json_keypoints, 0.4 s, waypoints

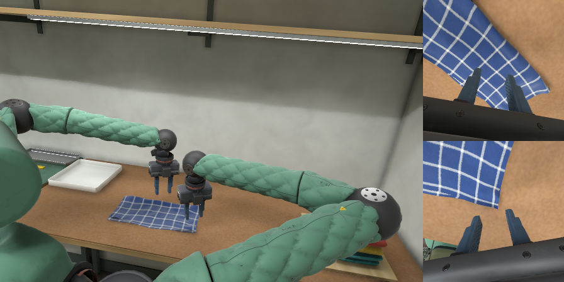R 588 -285 83, 11 0 -99, 43 -90 5, 40. L 708 -141 91, -6 1 -100, 49 -87 -4, 40. Base. Camera -257 -395 680, 93 7 -35, 11 -99 7
{"right": {"points": [575.1, -285.0, 201.8, 575.2, -257.9, 81.1, 601.1, -312.0, 83.9]}, "left": {"points": [714.7, -142.2, 211.0, 722.5, -167.1, 90.1, 693.5, -115.0, 92.2]}, "base": [0.0, 0.0, 0.000]}

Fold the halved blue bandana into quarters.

{"right": {"points": [592.0, -280.6, 186.8, 602.0, -249.1, 67.7, 603.7, -308.4, 66.9]}, "left": {"points": [739.1, -261.7, 189.6, 730.5, -288.7, 69.3, 728.2, -229.7, 70.8]}}
